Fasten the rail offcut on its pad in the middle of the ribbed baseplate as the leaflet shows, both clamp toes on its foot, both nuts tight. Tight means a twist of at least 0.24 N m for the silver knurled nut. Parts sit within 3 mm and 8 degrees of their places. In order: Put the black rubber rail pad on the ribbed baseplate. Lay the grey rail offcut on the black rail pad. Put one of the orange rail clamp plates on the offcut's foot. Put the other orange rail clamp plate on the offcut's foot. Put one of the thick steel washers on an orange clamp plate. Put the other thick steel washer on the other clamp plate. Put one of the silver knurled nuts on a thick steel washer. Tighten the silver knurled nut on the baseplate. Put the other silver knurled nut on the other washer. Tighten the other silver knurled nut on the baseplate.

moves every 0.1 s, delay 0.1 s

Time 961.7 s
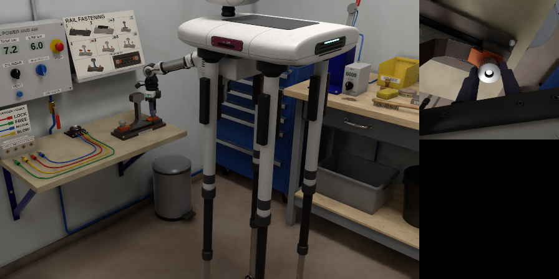C524 R422702792499600500516500599035e503619761

R500501499500557500500
R499501499500557500500
R499501499500557500500
R499501499500557500500
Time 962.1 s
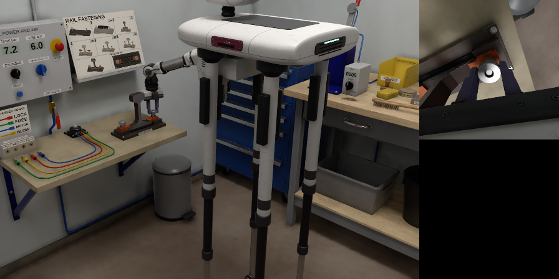C524 R422702792499600501589500545035e502616760

R500500499500557500500
R500500499500557500500
R499500499499557500500
R499500499500557500500
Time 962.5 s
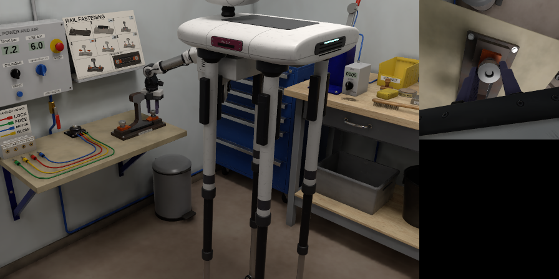C524 R422702792500600501593501464035e500612759

R499500499500557500500
R499500499500557500500
R500501499500554500510
R500500499500542500509
